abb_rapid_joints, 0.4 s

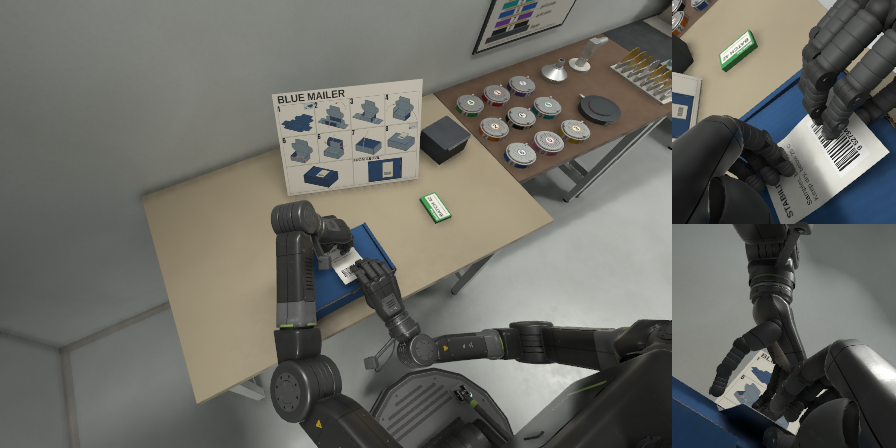R joints 24 1 -62 97 -79 -64 80, 506 66 102, 91 -2 -42, 42 -1 91, 12, tips 15 34 123, 20 62 125, 4 62 125, -12 62 122, -27 64 109. L joints 73 15 -46 59 77 -93 -60, 583 86 98, 1 12 -99, 7 99 12, 40, tips 15 -19 124, 21 -73 125, 4 -75 125, -12 -75 122, -28 -76 109. Torso joints 228. Base. Camera 265 290 885, 42 -28 -86, -54 -84 1
T_ROB_R: MoveAbsJ [24.4,1.3,-61.9,96.7,-79.3,-64.0,80.1], vmax, fine, tool0;
T_ROB_R: g_MoveTo 12.5;
T_ROB_R: Set_thumb [15.3,34.3,122.9];
T_ROB_R: Set_index [20.4,61.9,125.0];
T_ROB_R: Set_middle [3.9,61.7,124.8];
T_ROB_R: Set_ring [-12.0,61.9,121.9];
T_ROB_R: Set_little [-27.1,64.1,109.2];
T_ROB_L: MoveAbsJ [72.5,14.9,-46.3,59.3,76.7,-92.5,-60.2], vmax, fine, tool0;
T_ROB_L: g_MoveTo 39.9;
T_ROB_L: Set_thumb [14.8,-19.1,124.1];
T_ROB_L: Set_index [21.3,-73.4,125.5];
T_ROB_L: Set_middle [3.5,-74.6,125.0];
T_ROB_L: Set_ring [-12.2,-74.7,121.5];
T_ROB_L: Set_little [-27.8,-76.5,109.5];
Set_torso [228.4];
Set_base [0.0,0.0,0.0];

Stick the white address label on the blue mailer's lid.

T_ROB_R: MoveAbsJ [24.2,1.2,-61.9,97.9,-78.8,-64.2,78.8], vmax, fine, tool0;
T_ROB_R: g_MoveTo 22.1;
T_ROB_R: Set_thumb [14.3,24.3,124.9];
T_ROB_R: Set_index [21.4,61.9,125.0];
T_ROB_R: Set_middle [4.0,61.8,124.8];
T_ROB_R: Set_ring [-12.0,61.9,121.7];
T_ROB_R: Set_little [-27.2,64.9,109.1];
T_ROB_L: MoveAbsJ [72.3,14.9,-46.7,59.1,76.3,-92.5,-60.3], vmax, fine, tool0;
T_ROB_L: g_MoveTo 43.7;
T_ROB_L: Set_thumb [15.0,-19.0,124.1];
T_ROB_L: Set_index [21.3,-77.4,126.3];
T_ROB_L: Set_middle [3.7,-78.3,125.9];
T_ROB_L: Set_little [-27.0,-76.8,109.4];
